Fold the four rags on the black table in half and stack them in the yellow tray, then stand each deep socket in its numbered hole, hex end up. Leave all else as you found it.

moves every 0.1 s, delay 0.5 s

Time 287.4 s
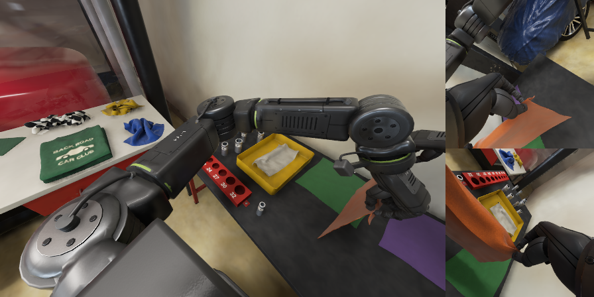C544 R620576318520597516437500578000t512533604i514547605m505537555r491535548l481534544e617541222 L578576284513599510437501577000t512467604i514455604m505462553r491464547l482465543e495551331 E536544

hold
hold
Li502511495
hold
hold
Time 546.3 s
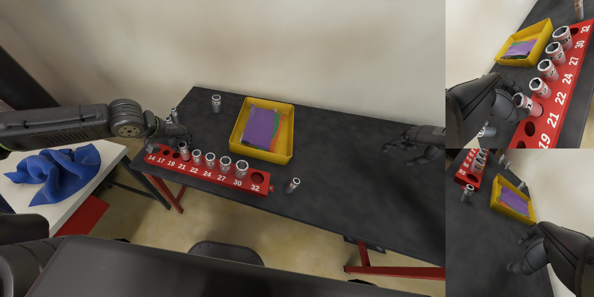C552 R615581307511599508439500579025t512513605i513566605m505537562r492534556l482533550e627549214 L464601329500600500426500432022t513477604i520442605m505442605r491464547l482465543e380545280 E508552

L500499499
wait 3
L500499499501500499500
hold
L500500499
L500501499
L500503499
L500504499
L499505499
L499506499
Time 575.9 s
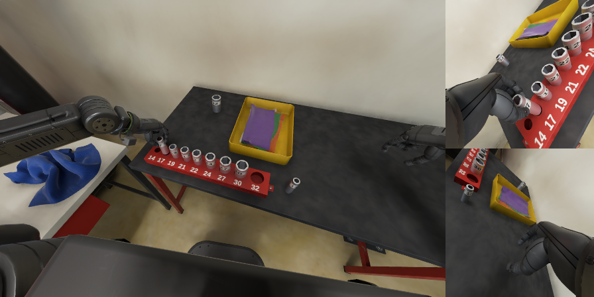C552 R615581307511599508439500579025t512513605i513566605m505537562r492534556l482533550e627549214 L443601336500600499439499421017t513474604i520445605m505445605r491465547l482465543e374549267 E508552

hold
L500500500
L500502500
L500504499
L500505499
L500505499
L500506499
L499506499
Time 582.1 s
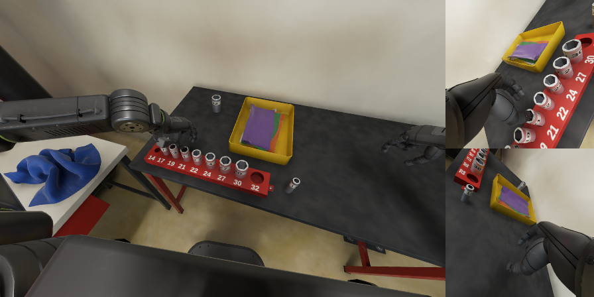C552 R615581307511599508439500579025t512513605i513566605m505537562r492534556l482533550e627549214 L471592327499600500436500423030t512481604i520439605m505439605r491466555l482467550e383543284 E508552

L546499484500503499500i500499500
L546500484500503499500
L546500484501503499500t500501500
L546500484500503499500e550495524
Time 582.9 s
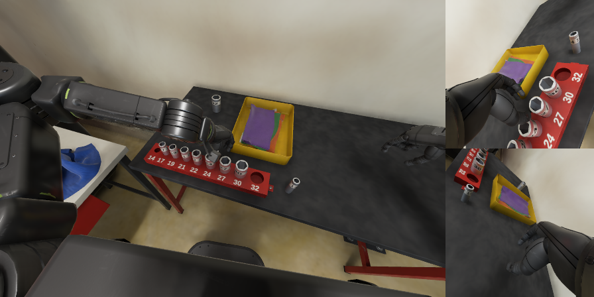C552 R615581307511599508439500579025t512513605i513566605m505537562r492534556l482533550e627549214 L500592318499600500431499427031t512482604i520439605m505439605r491466555l482467550e407538307 E508552

L546500484500503499500i500499500
L545500484500503499500
L545500484500503499500
L545499484500503499500e550500501
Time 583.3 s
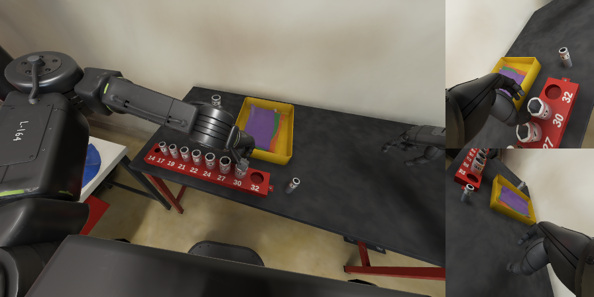C552 R615581307511599508439500579025t512513605i513566605m505537562r492534556l482533550e627549214 L515592313499600500429499429032t512483604i520438605m505439605r491466555l482467550e423537314 E508552

L545501485500503500500t501501500e549500499
L545504485500503499500e549501496
L542508486e546507495
L536513487501501499500
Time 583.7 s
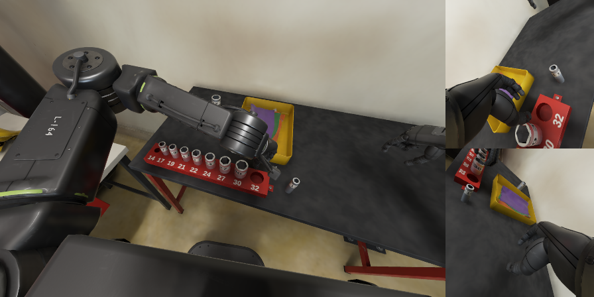C552 R615581307511599508439500579025t512513605i513566605m505537562r492534556l482533550e627549214 L529592309500600500427500432033t512483604i520438605m505438605r491466555l482467550e439536318 E508552

L529514490
L521513492e523515497
L514509494e516515498
hold
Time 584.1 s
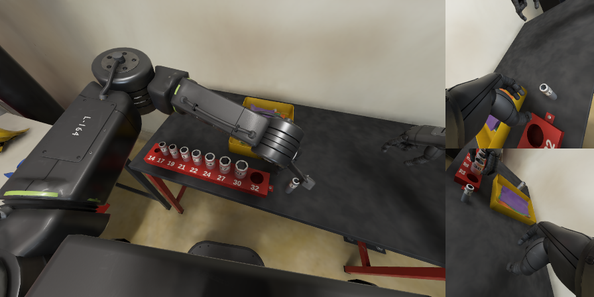C552 R615581307511599508439500579025t512513605i513566605m505537562r492534556l482533550e627549214 L544593304499600500425499434034t513484604i520437605m505438605r491466555l482467550e454536318 E508552

hold
L500500499
hold
hold
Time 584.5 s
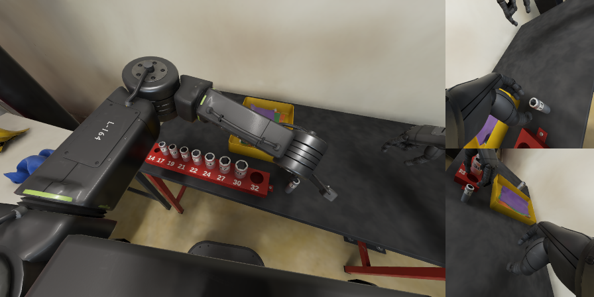C552 R615581307511599508439500579025t512513605i513566605m505537562r492534556l482533550e627549214 L552597302500600500424500435034t513484604i520437605m505438605r491466555l482467550e466540316 E508552

L499502499
L499505499
L499509499
L500512498e501515501
L500515498e502525501
L500518497e501527501
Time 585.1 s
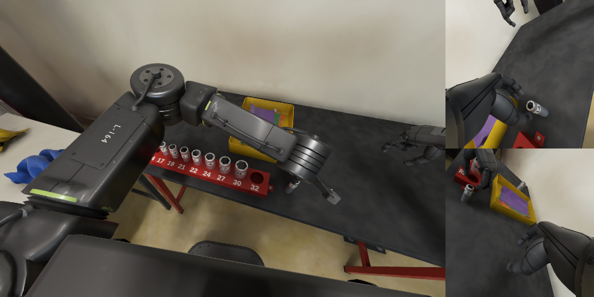C552 R615581307511599508439500579025t512513605i513566605m505537562r492534556l482533550e627549214 L555598301500600501424500435034t513484604i520437605m505438605r491466555l482467550e468542316 E508552

L500518498e501526500
L500518498e502524499
L500514498e501520499
L500511498500500500500e500519499
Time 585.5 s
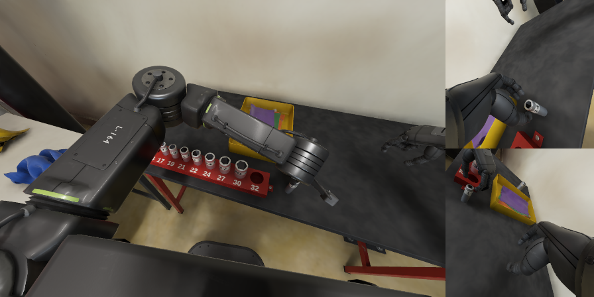C552 R615581307511599508439500579025t512513605i513566605m505537562r492534556l482533550e627549214 L555601301500600501424500435034t513484604i520437605m505438605r491466555l482467550e468544316 E508552

hold
hold
hold
hold
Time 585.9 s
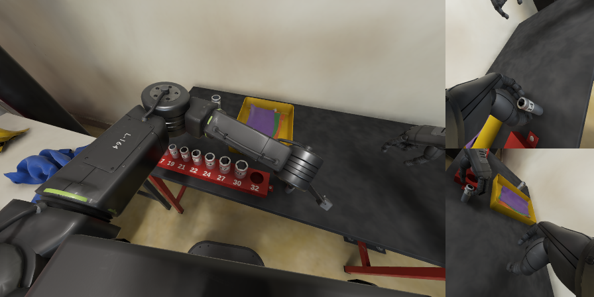C552 R615581307511599508439500579025t512513605i513566605m505537562r492534556l482533550e627549214 L555606300500600501424500435034t513484604i520437605m505438605r491466555l482467550e468552316 E508552

Lt500498500i500502500m500503500
L498499500t500499500i499500500m500501500
Lt500493499i499503500m500503499r500500499l501500499
Lt500497500i500503500m500504500r500500501l500500501
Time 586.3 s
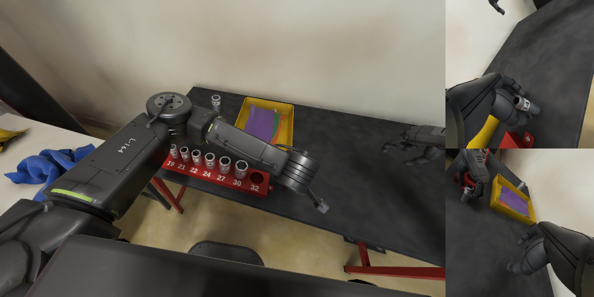C552 R615581307511599508439500579025t512513605i513566605m505537562r492534556l482533550e627549214 L555609300500600500424500435034t513484604i520437605m505438605r491466555l482467550e468557316 E508552

Lt500497500m500505500
Lt500498501i500503501r500500501
L499500499t500500501i500501500m500499500
Lt500494499i500503499m500503499r500500499l501500499
Lt501487497i499507499m500507498r500500497l501500498
Li499506499m500508498
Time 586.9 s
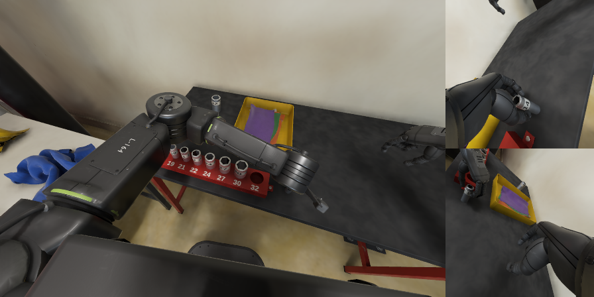C552 R615581307511599508439500579025t512513605i513566605m505537562r492534556l482533550e627549214 L555609300500600500424500435027t513479604i520440605m505441605r491466555l482467549e468557316 E508552

Lt501487496i499506499m500508498l501500498
Lt501487496i499506498m499508497r500500498l501500498
Lt500491498i500504499m499507498r500500498
Li500504499r500500498l500500498
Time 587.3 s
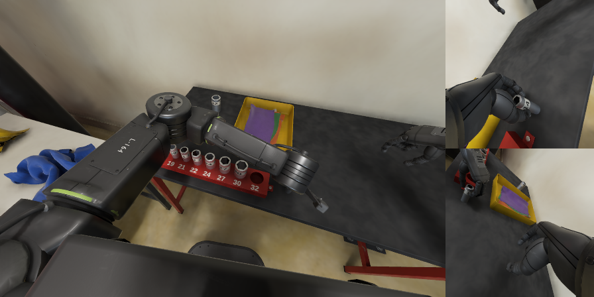C552 R615581307511599508439500579025t512513605i513566605m505537562r492534556l482533550e627549214 L555609300500600500424500435023t513478604i520443605m505443605r491466556l482467550e468557316 E508552

Lm500507498r500500498l500500498
Lt500491497r500500498
hold
Lr500500498l500500498
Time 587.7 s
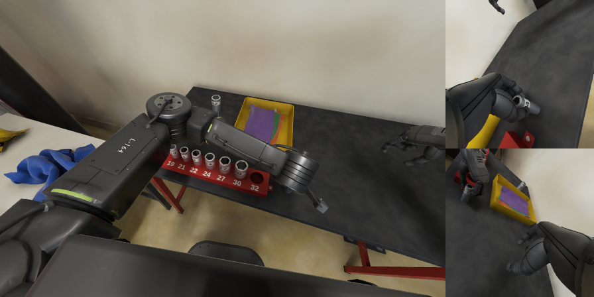C552 R615581307511599508439500579025t512513605i513566605m505537562r492534556l482533550e627549214 L555609300500600500424500435015t514474604i519446605m505446605r492467553l483467547e468557316 E508552

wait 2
L499495499
L499490499r500499499l500499499
L499482499
L498476499
L498469500e500479502
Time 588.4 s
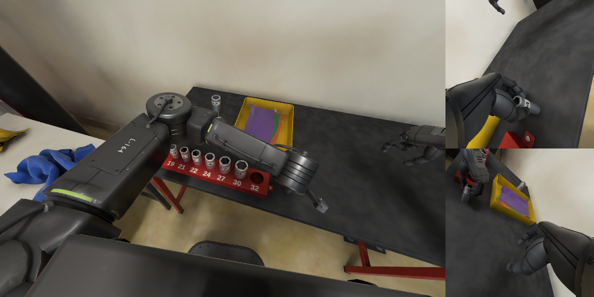C552 R615581307511599508439500579025t512513605i513566605m505537562r492534556l482533550e627549214 L555609300500600500424500435015t513474604i520446605m505446605r492467549l482467544e468557316 E508552

L498464500t499489497i499504499m500508497r500499499l500499500e500466500
L496461501t500487496i499505499e496458500
L493459501t500485495i499506498m500509496e493450498
L488461502r499499500e488446496
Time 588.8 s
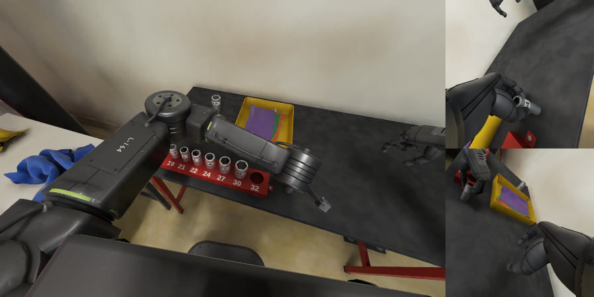C552 R615581307511599508439500579025t512513605i513566605m505537562r492534556l482533550e627549214 L555606300500600500424500435015t513474604i520446605m505446605r492466548l482466543e468556316 E508552

L484462504t500485495i499506498m500511496e484443493
L480464505e479448492
L476467507e474460494
L471475508e469475497
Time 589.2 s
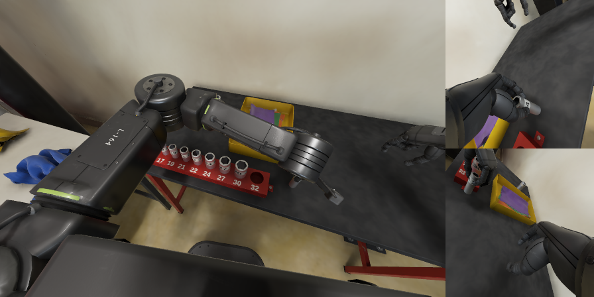C552 R615581307511599508439500579025t512513605i513566605m505537562r492534556l482533550e627549214 L554596300500600500424500435015t513474604i520447605m505446605r492465547l482465543e467547317 E508552

L467483510499499500500e465487500
L463491511
L462496512500498500500
L461498511500498500500
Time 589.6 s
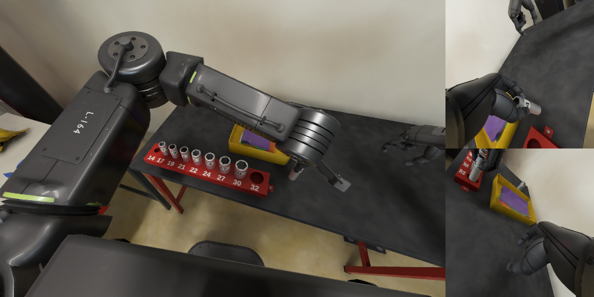C552 R615581307511599508439500579025t512513605i513566605m505537562r492534556l482533550e627549214 L550584302500600501424500435015t513474604i520447604m505446605r491465547l481465543e463530315 E508552

L461499511500498501500
L460499511500498501500
L460499512500498501500
L460500512500498500500e460502493
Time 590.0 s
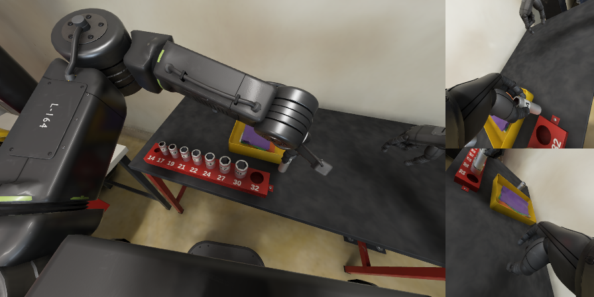C552 R615581307511599508439500579025t512513605i513566605m505537562r492534556l482533550e627549214 L540579305501600500425500434015t513474604i520447604m506446605r491465547l481465543e452524314 E508552

L461500511500498500500
L461499511500498500500
L461499511500498501500
L460499512500498501500
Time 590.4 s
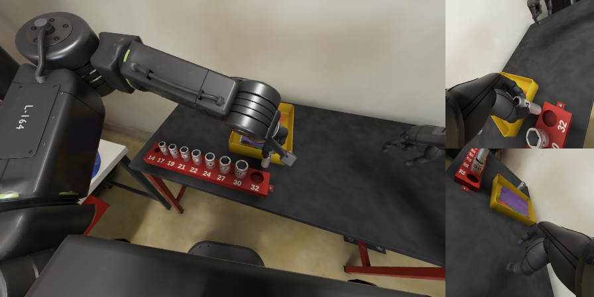C552 R615581307511599508439500579025t512513605i513566605m505537562r492534556l482533550e627549214 L528579309500600500426500432015t513474604i520447604m506446605r491465547l481465543e439525315 E508552

L460499512500498501500
L460499512500498500500
L461499511500498500500
L461500511500498500500
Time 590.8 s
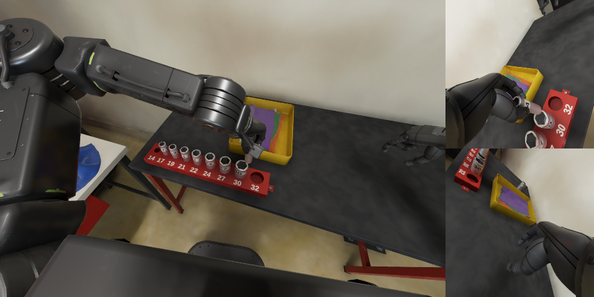C552 R615581307511599508439500579025t512513605i513566605m505537562r492534556l482533550e627549214 L518579312501600500428501431015t513474604i520447604m506446605r491465547l481465543e426526312 E508552

L461500511500498500500
L461500512500498501500
L461499512499498501500
L461499512499498501500
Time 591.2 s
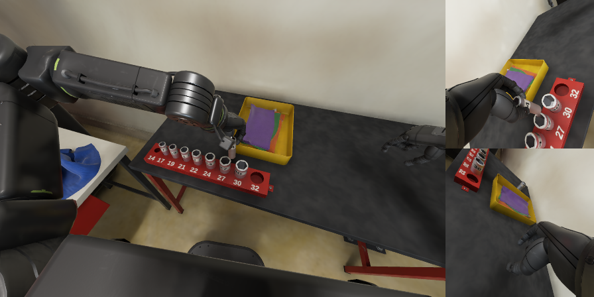C552 R615581307511599508439500579025t512513605i513566605m505537562r492534556l482533550e627549214 L504579317500600500429500429015t513474604i520447604m506446605r491465547l481465543e413529308 E508552

L460499512500498500500i499505499m499511495
L460499511500498500500
L460499511500497500500
L461499511
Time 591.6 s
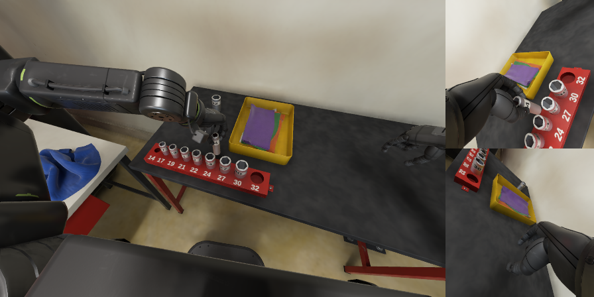C552 R615581307511599508439500579025t512513605i513566605m505537562r492534556l482533550e627549214 L492579320500600500431500428015t513474604i520447604m506446605r491465547l481465543e401532301 E508552

L461499512
L461499512500498500500
L461499512
L461500512500498500500
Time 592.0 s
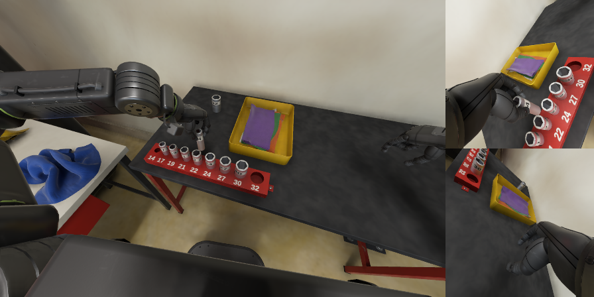C552 R615581307511599508439500579025t512513605i513566605m505537562r492534556l482533550e627549214 L480579324500600500432500427015t513474604i520447605m505447605r491465547l481465543e391536293 E508552

L461500512500498501500
L461500511500497501500
L461499511
L461499511501498500500
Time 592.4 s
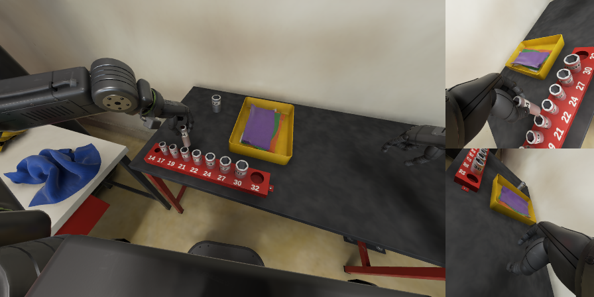C552 R615581307511599508439500579025t512513605i513566605m505537562r492534556l482533550e627549214 L468579328501600499434500425015t513474604i519447605m505447605r491465547l481465543e383540284 E508552

L461499512500498500500
L461499512500498500500
L462500511500498500500
L463504511500498501500
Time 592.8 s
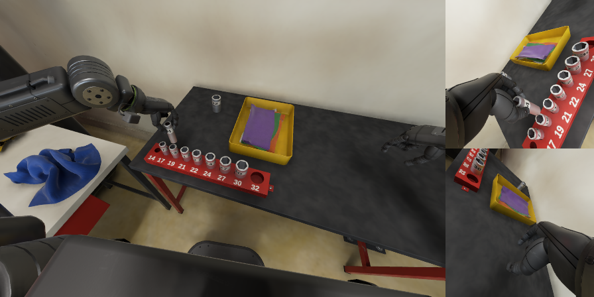C552 R615581307511599508439500579025t512513605i513566605m505537562r492534556l482533550e627549214 L456579332500600499436499423015t513474604i519447605m505447605r491465547l481465543e378544276 E508552

L466510510
L475520507500498501500
L484529504
L493535501501499500500
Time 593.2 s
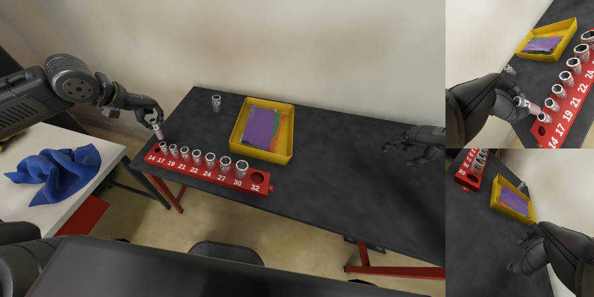C552 R615581307511599508439500579025t512513605i513566605m505537562r492534556l482533550e627549214 L444579336501600499437500422015t513474604i519447605m505447605r491465547l481465543e375546269 E508552

L497537499
L499535499
L499531498
L500525499
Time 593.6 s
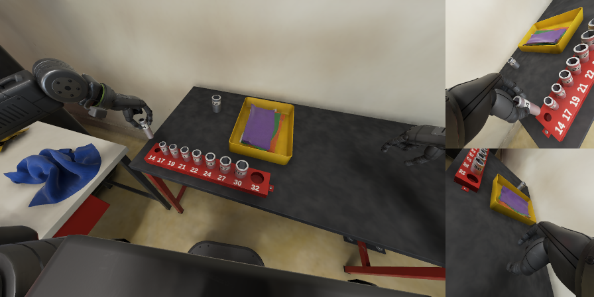C552 R615581307511599508439500579025t512513605i513566605m505537562r492534556l482533550e627549214 L434583339500600499439499421015t513474604i519447605m505447605r491465547l481465543e374548264 E508552

L500519499
L500511499
hold
L500501499
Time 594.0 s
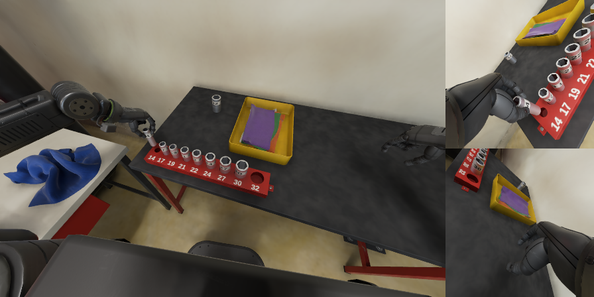C552 R615581307511599508439500579025t512513605i513566605m505537562r492534556l482533550e627549214 L433594340500600499439500421015t513474604i519447605m505447605r491465547l481465543e373550262 E508552

Lm500512494
hold
L500499499
hold
